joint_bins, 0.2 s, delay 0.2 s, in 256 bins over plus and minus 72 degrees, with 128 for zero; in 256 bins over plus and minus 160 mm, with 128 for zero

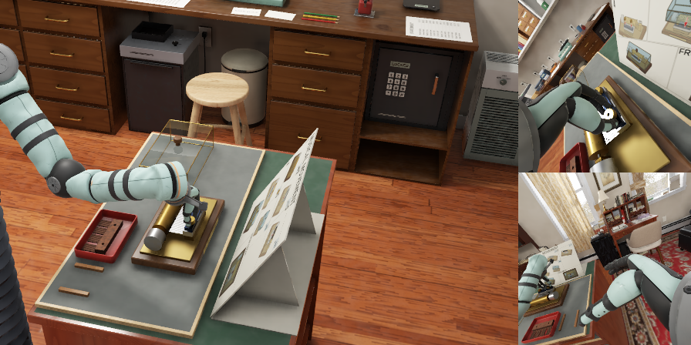R joints 18 71 -14 132 -110 38 -115, 412 -136 1079, -5 91 -41, 99 1 -10, 81, tips 13 -10 103, 18 89 104, 3 90 105. L joints 49 4 25 72 12 -152 148, 520 398 901, 0 0 -100, 40 -92 0, 19, tips 13 -24 105, 18 -56 105, 3 -55 106. Torso joints 275. Base. Camera 1328 -485 1894, -46 67 -58, 80 59 4

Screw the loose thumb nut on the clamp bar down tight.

128 128 128 128 128 128 128 255 128 128 128 128 128 128 128 128 128 114 137 110 147 141 139 96 6 129 119 125 128 131 127 129 130 127 128 128 128 128
